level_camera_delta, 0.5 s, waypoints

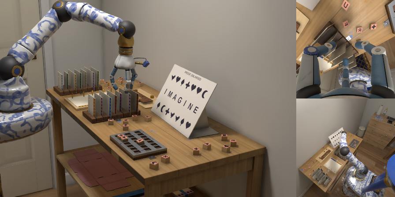R -102 532 1793, -5 100 2, -67 -2 -74, 56, tips 0 -36 147, 31 18 147, -31 18 147. Base. Camera 679, 0 31 95, 100 0 0

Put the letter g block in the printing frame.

R451500699506473500500t500500500i500500500m500500500 B500500500
